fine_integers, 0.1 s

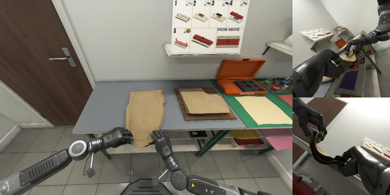R 375 -37 11, 80 38 -46, 42 20 89, 2, tips 16 40 123, 21 56 125, 4 57 124, -12 53 122, -27 55 109. L 338 90 35, 29 -57 -77, -34 69 -64, 2, tips 16 -42 123, 21 -59 125, 4 -59 125, -13 -54 122, -27 -56 109. Base. Head 0 41. Camera 103 1 583, 71 0 -70, 0 -100 0
37515,-3677,1097,12276,19386,11704,216,1593,3954,12264,2068,5592,12492,383,5747,12441,-1215,5348,12168,-2749,5495,10921,33843,8996,3480,-6367,27404,-9880,240,1634,-4159,12270,2115,-5933,12539,421,-5866,12508,-1281,-5404,12210,-2714,-5592,10904,0,0,0,-13,7207

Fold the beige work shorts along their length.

37484,-3693,1071,12289,19392,11700,0,1684,5411,11672,1977,4497,12103,380,5245,12238,-1216,5142,12169,-2750,5388,10921,33835,9005,3489,-6364,27402,-9884,0,1630,-5283,11841,2032,-5060,12242,383,-5435,12307,-1260,-5414,12130,-2708,-5587,10905,-15,-4,5,5,7213
